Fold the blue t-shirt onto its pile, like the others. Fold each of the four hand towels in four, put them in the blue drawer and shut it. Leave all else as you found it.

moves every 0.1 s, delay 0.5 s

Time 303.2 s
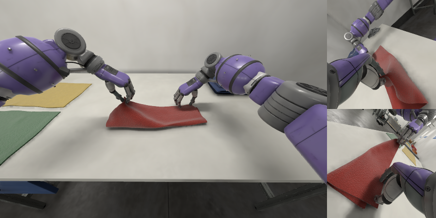C540 R529587362498600510402500479044t515517625i521576625m504576625r487577622e571539296 L461565342502599510400502500002t516458622i521441625m504442625r487446622e400535279 E500540

Rt500503500i500499500m500498500r500498500
Rt500506499i500498500r500494500
Rt501511498i500495499m500497499r500494500
Rt501513498i500493499m500497499r500495500
R501503500t501511498i500492499m500496499r500497500
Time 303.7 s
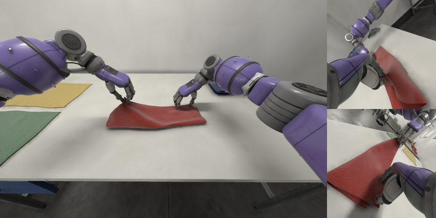C540 R528588362497599510402500479043t515517625i521575625m504576625r487576622e570538296 L461565342502599510400502500002t516458622i521441625m504442625r487446622e400536280 E500540

Rt500510498i500492499m500496499r500497500
Rt500505499m500496500r500497500
Rr500497500
Ri500497500m500498500r500497500
Rt500501500i500496500m500498500r500497500
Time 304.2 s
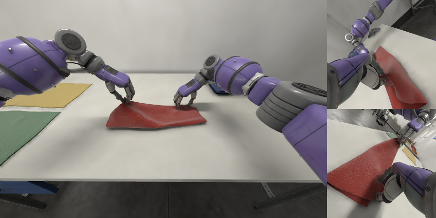C540 R528588362497599510402499479026t516530623i521571624m504572624r487570622e570538296 L461565342502599510400502500002t516458622i521441625m504442625r487446622e400536279 E500540

Rt500503500i500495500m500497500
Rt500506499i500494499m500497500r500498500
Rt500507498i499493498m500496499r500498500
Rt500507498i499493498m500496499r500497500
Ri500493499r500497500
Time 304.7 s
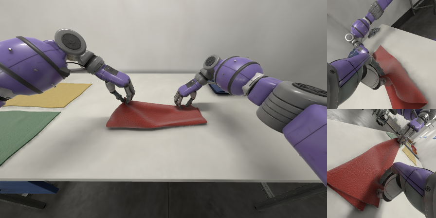C540 R528588362497599510402499479017t516535622i521566624m504567624r487565622e570538296 L461565342502599510400502500002t516458622i521441625m504442625r487446622e400536279 E500540

hold
Rt501504499m500498500r500498500
Ri500493498m501497500
Rt501505499r500498500
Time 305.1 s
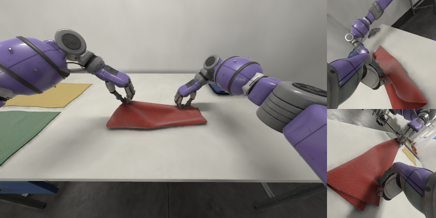C540 R528588362497599510402500479007t516541620i520563624m504563624r488563622e570538296 L461565342502599510400502500002t516458622i521441625m504442625r487446622e400536279 E500540

Rm500497500
Rt500505498i499492498r500498500
Rt500506498
Rm500497499
Rt501506498i500492498r500499500
Rr500499500
Ri500491498
Rt501507498r500499500
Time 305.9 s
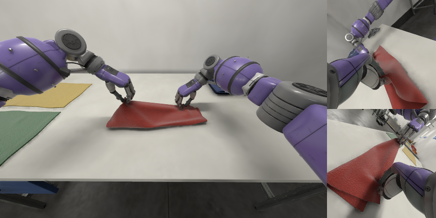C540 R528588362497599510402499479003t516542621i521561624m504559624r488558622e570538296 L461565342502599510400502500002t516458622i521441625m504442625r487446622e400536280 E500540

hold
Ri499491497m500497499r500499500
Rt501508497r500499500
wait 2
R501498497501501499500 L499499500501500500500
R501492494502502500500
R501488492503503500500 L499498500501500500500
R500487492503503500500i500491497 L499498499501500500500
R499487492502502500500r500499500
R499487492502502501500m500498500 L499499500501500501500
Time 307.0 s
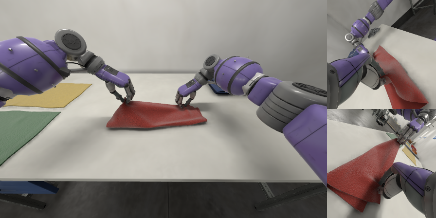C540 R528588362497599510402500479002t516542622i520560625m504558624r488556622e572538296 L461565342502599510400502500002t516458622i521441625m504442625r487446622e400536279 E500540

R499486492502503501500 L499498500502500501500
R500486491502502500500 L499498499502500500500
R500485489504502501500t501508497i500491497 L499497497503500499500
R500486488505502502500 L499495495504500499500
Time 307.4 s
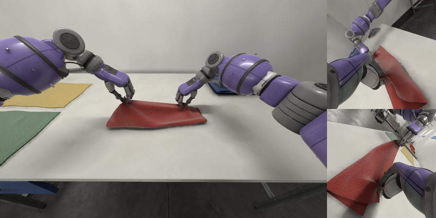C540 R528584359498599514402501482001t516543621i520560625m504557623r488556622e579537293 L460565342502599512400502500002t516458622i521441625m504442625r487446622e400535279 E500540

R501486487504502501500 L499494494505500500500
R501486487504501501500m500498499 L499494494506500500500
R501486487505501502500 L499495494506500499500
R502486488505502502500e516493489 L499495494506501499500
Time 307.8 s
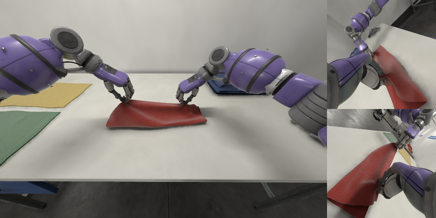C540 R527577355498598517401501486000t516543621i521559625m504556624r488555622e587535289 L460564342502599515400502500002t516458622i521441625m504442625r487446622e398535277 E500540

R502486487504502501500e515492488 L500495495506501499500e492497491
R501486487504501501500e514494488 L499494494505500499500
R501485487505501502500r500499500 L499494494505500499500
R501486487505502501500 L499494494506500499500
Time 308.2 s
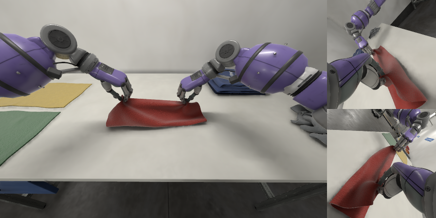C540 R528571350497597525401500489000t516543621i521559625m504556624r488555622e595533284 L460561340503597523400502500002t516458622i521441625m504442625r487446622e394535274 E500540

R501486487505502501500 L500494494506500499500
R501486487504501501500 L499495494505500500500
R502486487505501502500 L499495494505501500500
R501487488504502502500 L499495495505501499500
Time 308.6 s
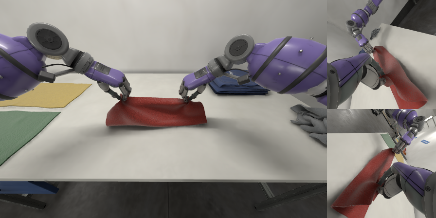C540 R528565345496595532400498491000t516543621i521559625m504556624r488555622e601531279 L459559337504595531400504501002t516458622i521441625m504442625r487446622e391535270 E500540

R501492493503501501500 L500497497
R500497498 L499499499501500500500
hold
hold
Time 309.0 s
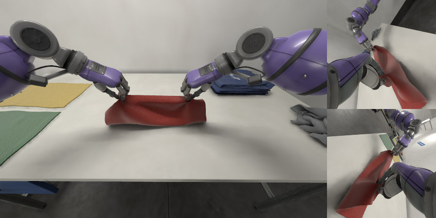C540 R528559339495592539400497493000t516543621i521559625m504556624r488554622e606529274 L459557335504592538400504502002t516458622i521441625m504442625r487446622e388534266 E500540

hold
hold
hold
R500504502 L500504502500499500500
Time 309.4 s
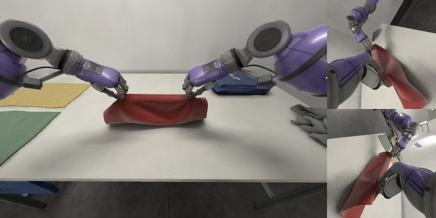C540 R529556337494590542400496495000t516543621i521559625m504556624r488554622e608528272 L459555334505591542400505503002t516458622i521441625m504442625r487446622e387534264 E500540

R500509505500500499500 L500508504500498500500
R500511506 L500511505500498500500
R500511506500500499500 L500511505
R500510506500500499500 L499511504500498501500
R500511506500500498500 L499511505
R500510506 L499510505501498500500
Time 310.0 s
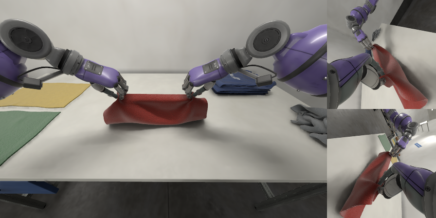C540 R529557338494591542400496494000t516543621i521559625m504556624r488554622e607529273 L459556335505591542400505502002t516458622i521441625m504442625r487446622e387535265 E500540

R500510506500500499500e497500503 L500510504500498500500
R500510506 L500510504500498500500
R500510507500500499500 L500510505
R500509508 L499510507500499501500
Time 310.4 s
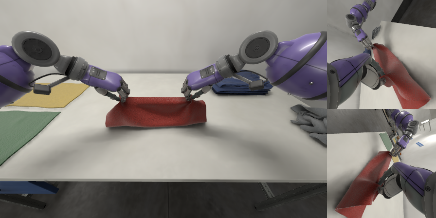C540 R529561340496591542400498494000t516543622i521559625m504556624r488554622e606531274 L459561337503591542400504499002t516458622i521441625m504442625r487446622e388537265 E500540

R500508509500500499500 L499508509500498502500
R500507510500500499500 L500506510
R500506511501500498500 L500506510500499501500
R500506510 L500507510500499502500
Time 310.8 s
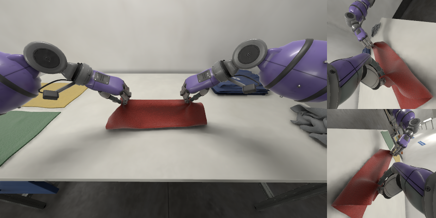C540 R529566343497591542400499494000t516543622i521559625m504556624r488554622e605532276 L459566339502590543400504497002t516458622i521441625m504442625r487446622e388538265 E500540

R499506510500500499500 L500506510500499502500
R500507510 L500505509500498501500
R500507510500500499500 L499506509500498501500
R500506510 L500507510500499502500
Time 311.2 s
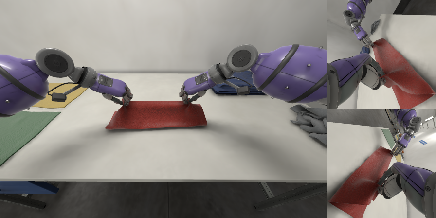C540 R529569347499591542400501494000t516543622i521559625m504556623r488554622e602533278 L458569343500591542400502495002t516458622i521441625m504442625r487446622e390539268 E500540

R500506510500500499500 L500507510500499502500e505497507
R500507507500500499500 L500506507e503498504
R501507504 L501506504501499501500
R501506503501501499500 L501507503
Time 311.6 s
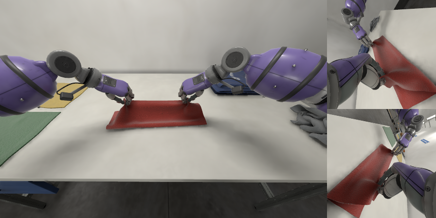C540 R529572351500591542400503494000t516543622i521559625m504556623r488554622e599534280 L458572347497591542400500492002t516458622i521441625m504442625r487446622e392540270 E500540

R501507503 L501507502500500501500
R500507503 L501507503500500502500
R500507503500500499500i499491497 L501507503500499502500
R500507502 L501507503
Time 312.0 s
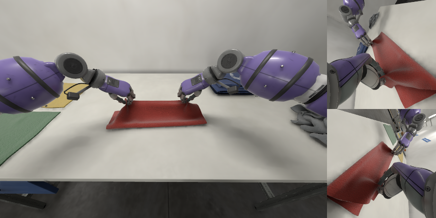C540 R529575355501591542400504494000t516543622i521559625m504556623r488554622e597535282 L458574350495591542400498491002t516458622i521441625m504442625r487446622e394540272 E500540

R501507502e499499501 L501507503
R501504502t501509497
hold
L500500500
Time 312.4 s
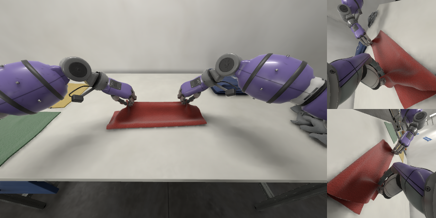C540 R529578356502591542400505495000t516543622i521559625m504556623r488554622e597537283 L459577352492590542400496491002t516458622i521441625m504442625r487446622e395541274 E500540

Ri499490497
R500501500 L500501500499500500500
R500503499497500500500 L501502499497500499500
R500505499495500501500m501498500r500499500 L501504499495501498500
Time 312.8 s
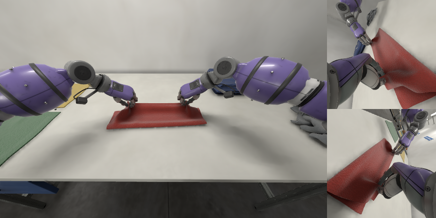C540 R529580357503591542400505495000t516543622i521559625m504556623r488554622e596536283 L459580352492590542401496490002t516458622i521441625m504442625r487446622e396542274 E500540

R500505499494499501500 L500506499494501498500
R500506499493499501500 L500506498494501498500
R500506498493500501500t501510496 L501506498494501497500
R500506498493500501500i500490497m500498499 L501506499493501497500
R500506499494500501500 L501507499493501497500
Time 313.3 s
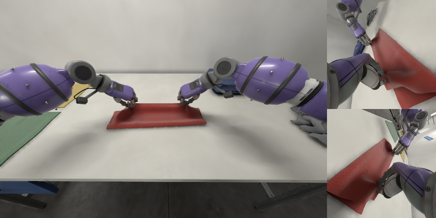C540 R529581357503592540400505495000t516542622i521559625m504555623r488554622e595537284 L459580352493592540401496491002t516458622i521441625m504442625r487446622e396542275 E500540

R500506499494499501500 L501506499494501497500
R500505499494500501500 L500505499494500498500
R500505500494500500500i499490496 L500504500494500500500
R500505501494500499500 L500505501494500501500
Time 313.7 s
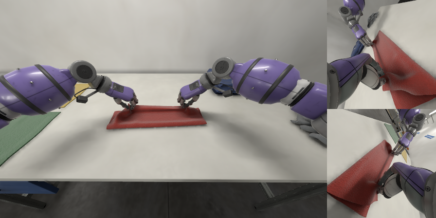C540 R529584356501595531400503494000t516542622i521559625m505555624r488553622e593538285 L460583351497595531400499492002t516458622i521441625m504442625r487446622e398544276 E500540

R500505501494500500500t501509497i499491497 L500505501494500500500
R501503500496500500500t501507498m500499500 L498504500t501491497
R502503500i500492498 L498502500
R503503501t500503499i500494498m500501500r500501500 L497501500t500495498i499506498m500502499r500499500
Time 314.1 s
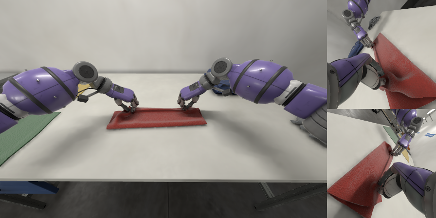C540 R529586355499598522400501493000t516542622i521558625m504555624r488553622e590539287 L460585350501598522400502493002t516458622i521441625m504442625r487446622e400545278 E500540

R503503501t500496501i500498499m500503501r500505500 L497501500t499504501i500501500m500498500r500494500
R503503500t499491502i500502500m500506502r500508500 L497501500t499510502i500497501m500495501r500492500
R504503500t499491502m500505501 L497501501t499510502r500493500
Rt499489502i500506500m500506501r500507500 L497501500t499512501i500493500m500494500r500493500
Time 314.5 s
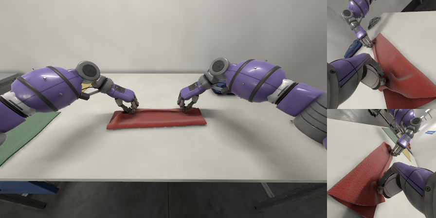C540 R529587355499599515400500493000t516542622i521558626m504555624r488553622e588539288 L460587350501599516400502493002t516458622i521441625m504442625r487446622e402545280 E500540

R503501501t500495501i500503500m500502500r500503500 L497501500t500505501i500496500m500498500r500497500
R503502501t500492500i499507499m500505500r500506500 L497500500t500508501i500491500m500494500r500494500
R503502501t501496500i500504500m500501500r500502500 L497500500t500505500i500494500m500498500r500497500
Rt501491500i499508500m500505500r500505500 L498501500t500510500i500490500m500494500r500493500
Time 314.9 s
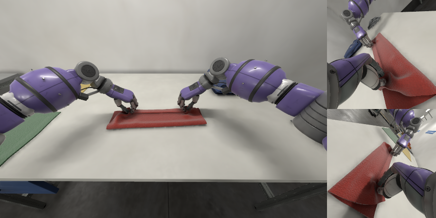C540 R530587355499599515400500493004t515539623i521559625m504558625r488557621e588540288 L459587350501599516400502493007t515462623i521440625m504440625r487441622e402545279 E500540

R502501501i500506500m500503500r500502500 L498501500t500505500i500495500m500499500r500498500
R503501500t500490499i500509500m500506500r500506500 L498501501t501510500i500491500m500494500r500494500
R503501500t500494499m500503500r500503500 L497500500t501506500i500494500m500497500r500497500
Rt500492499i500510501m500505500r500505500 L498500500t501511499i500490499m500492500r500493500
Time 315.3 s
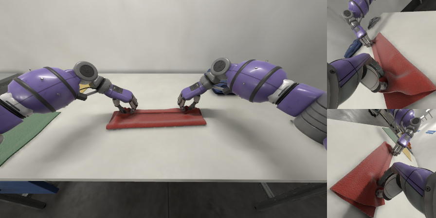C540 R531587355499599515400500493019t515530624i521564625m504564625r488565621e588540288 L457587350500599516400502493025t515473625i521433625m504433625r487433622e401545279 E500540

R501501501t500492500i500510501m500505500r500505500 L497501500t500507499i500493500m500496500r500497500
R502501501t500492500i500510501m500505500r500505500 L498501500t500511499i500490500m500493500r500493500
L498501500i500492500
R501501500
